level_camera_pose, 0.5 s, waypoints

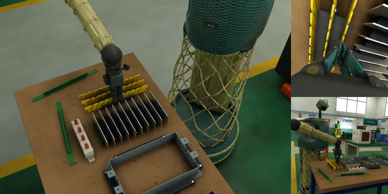R -132 1111 977, 2 100 -4, 45 -5 -89, 3. Base. Camera 1166, 0 76 65, 100 0 0
R467778494502600496545495411003 B500500500

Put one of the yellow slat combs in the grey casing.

R467774494502600495545495411000
